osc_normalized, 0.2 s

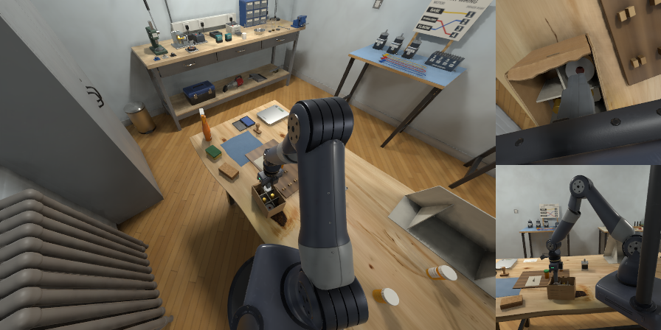R 446 197 91, 0 0 -100, 70 -72 0, 0. Base. Camera 13 175 810, 58 17 -79, 28 -96 0

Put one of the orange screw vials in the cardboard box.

[0.000, -0.001, 0.167, 0.000, 0.000, 0.000, 1.00, 0.000, 0.000, 0.000]
